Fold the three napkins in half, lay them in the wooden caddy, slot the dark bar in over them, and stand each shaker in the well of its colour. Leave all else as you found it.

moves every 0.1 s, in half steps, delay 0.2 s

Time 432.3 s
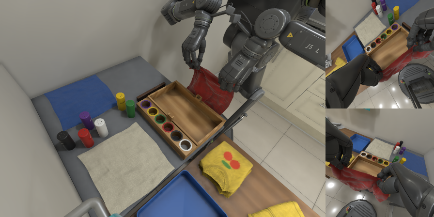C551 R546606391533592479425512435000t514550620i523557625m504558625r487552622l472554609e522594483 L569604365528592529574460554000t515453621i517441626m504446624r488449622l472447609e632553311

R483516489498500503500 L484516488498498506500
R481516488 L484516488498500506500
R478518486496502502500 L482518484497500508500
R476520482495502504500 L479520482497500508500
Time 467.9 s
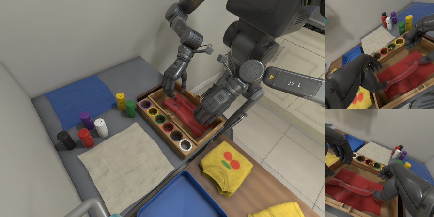C551 R529632377516594469424492435043t515518625i521576625m504576625r487577622l472579609e528600486 L552630351495598518580493559043t515482625i521423625m504424625r487423622l473421609e640566314

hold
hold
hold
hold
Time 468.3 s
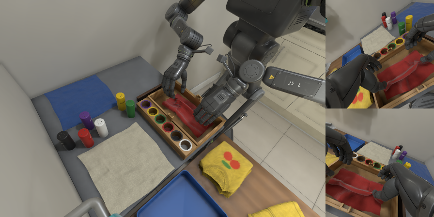C551 R529632377516594469424492435043t515518625i521576625m504576625r487577622l472579609e528600486 L552630351495598518580493559043t515482625i521423625m504424625r487423622l473421609e640566314

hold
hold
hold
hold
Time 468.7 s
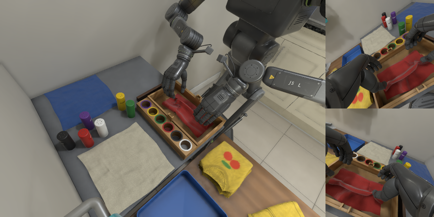C551 R529632377516594469424492435043t515518625i521576625m504576625r487577622l472579609e528600486 L552630351495598518580493559043t515482625i521423625m504424625r487423622l473421609e640566314

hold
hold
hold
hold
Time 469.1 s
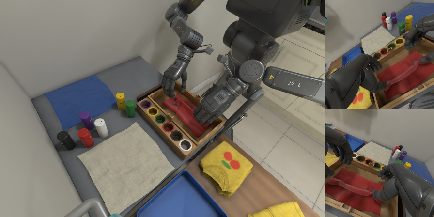C551 R529632377516594469424492435043t515518625i521576625m504576625r487577622l472579609e528600486 L552630351495598518580493559043t515482625i521423625m504424625r487423622l473421609e640566314

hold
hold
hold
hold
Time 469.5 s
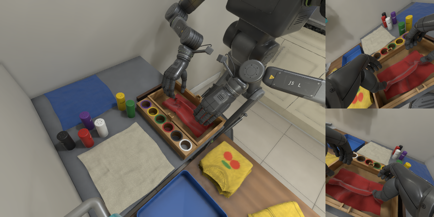C551 R529632377516594469424492435043t515518625i521576625m504576625r487577622l472579609e528600486 L552630351495598518580493559043t515482625i521423625m504424625r487423622l473421609e640566314

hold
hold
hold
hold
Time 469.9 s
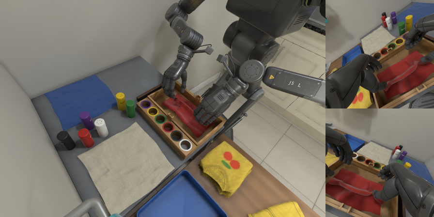C551 R529632377516594469424492435043t515518625i521576625m504576625r487577622l472579609e528600486 L552630351495598518580493559043t515482625i521423625m504424625r487423622l473421609e640566314

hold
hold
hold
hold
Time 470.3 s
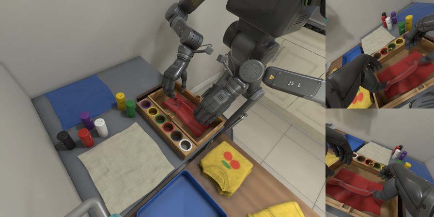C551 R529632377516594469424492435043t515518625i521576625m504576625r487577622l472579609e528600486 L552630351495598518580493559043t515482625i521423625m504424625r487423622l473421609e640566314

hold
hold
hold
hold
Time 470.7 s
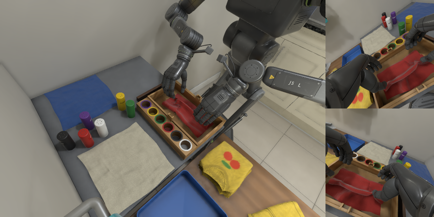C551 R529632377516594469424492435043t515518625i521576625m504576625r487577622l472579609e528600486 L552630351495598518580493559043t515482625i521423625m504424625r487423622l473421609e640566314

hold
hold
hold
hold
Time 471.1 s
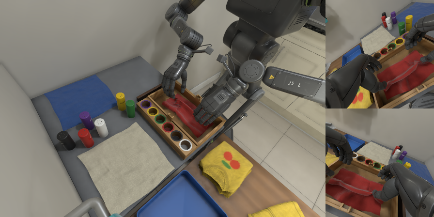C551 R529632377516594469424492435043t515518625i521576625m504576625r487577622l472579609e528600486 L552630351495598518580493559043t515482625i521423625m504424625r487423622l473421609e640566314

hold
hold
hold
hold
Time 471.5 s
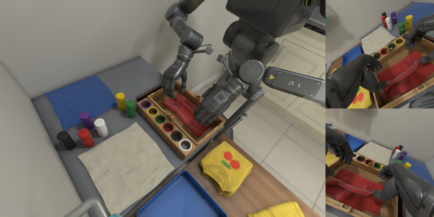C551 R529632377516594469424492435043t515518625i521576625m504576625r487577622l472579609e528600486 L552630351495598518580493559043t515482625i521423625m504424625r487423622l473421609e640566314

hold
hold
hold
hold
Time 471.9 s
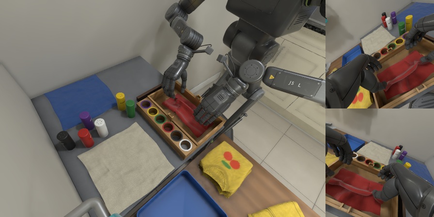C551 R529632377516594469424492435043t515518625i521576625m504576625r487577622l472579609e528600486 L552630351495598518580493559043t515482625i521423625m504424625r487423622l473421609e640566314

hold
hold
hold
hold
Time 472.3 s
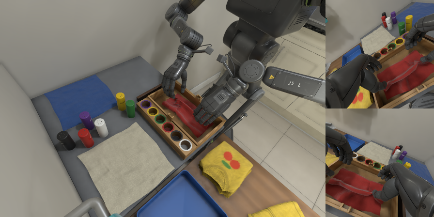C551 R529632377516594469424492435043t515518625i521576625m504576625r487577622l472579609e528600486 L552630351495598518580493559043t515482625i521423625m504424625r487423622l473421609e640566314

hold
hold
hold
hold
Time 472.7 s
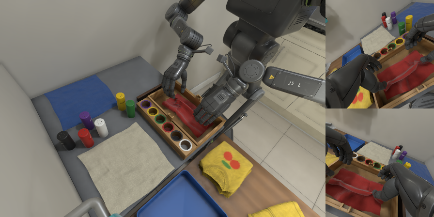C551 R529632377516594469424492435043t515518625i521576625m504576625r487577622l472579609e528600486 L552630351495598518580493559043t515482625i521423625m504424625r487423622l473421609e640566314

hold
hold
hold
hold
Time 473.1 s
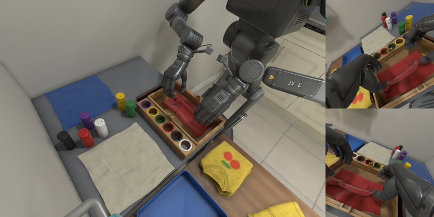C551 R529632377516594469424492435043t515518625i521576625m504576625r487577622l472579609e528600486 L552630351495598518580493559043t515482625i521423625m504424625r487423622l473421609e640566314

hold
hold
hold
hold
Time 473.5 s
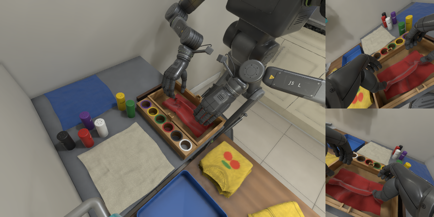C551 R529632377516594469424492435043t515518625i521576625m504576625r487577622l472579609e528600486 L552630351495598518580493559043t515482625i521423625m504424625r487423622l473421609e640566314

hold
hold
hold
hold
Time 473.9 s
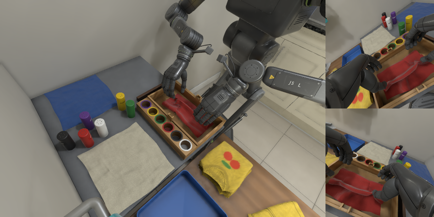C551 R529632377516594469424492435043t515518625i521576625m504576625r487577622l472579609e528600486 L552630351495598518580493559043t515482625i521423625m504424625r487423622l473421609e640566314

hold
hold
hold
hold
